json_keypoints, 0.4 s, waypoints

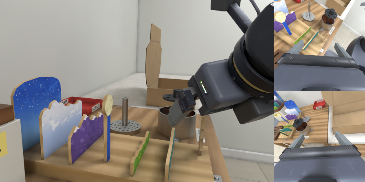R 304 -298 170, 83 27 -48, 18 -96 -23, 110. L 400 182 153, 30 -73 -61, -85 -50 18, 110. Base. Camera 429 518 246, 26 -94 -21, -96 -27 4
{"right": {"points": [203.5, -331.3, 227.5, 291.7, -236.2, 184.9, 315.5, -360.5, 155.2]}, "left": {"points": [364.0, 270.3, 225.9, 344.8, 149.8, 164.6, 455.1, 214.4, 141.0]}, "base": [0.0, 0.0, 0.000]}

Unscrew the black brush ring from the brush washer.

{"right": {"points": [200.6, -333.0, 227.7, 288.7, -237.9, 185.1, 312.6, -362.2, 155.4]}, "left": {"points": [361.1, 268.5, 227.8, 341.9, 148.1, 166.5, 452.2, 212.7, 142.9]}, "base": [10.9, 4.4, 0.000]}
